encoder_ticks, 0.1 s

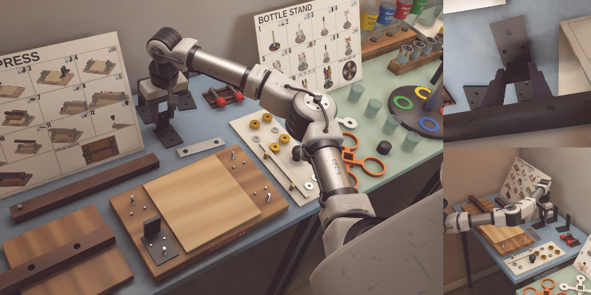R joints 30 93 -90 65 -87 91 -147, 886 32 850, 1 0 -100, -3 100 0, 35. Torso joints 563. Base. Camera 145 398 1666, 53 -41 -74, -50 -86 12
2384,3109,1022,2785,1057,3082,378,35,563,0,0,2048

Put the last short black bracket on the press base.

2386,3116,1025,2788,1061,3087,392,26,563,0,0,2048
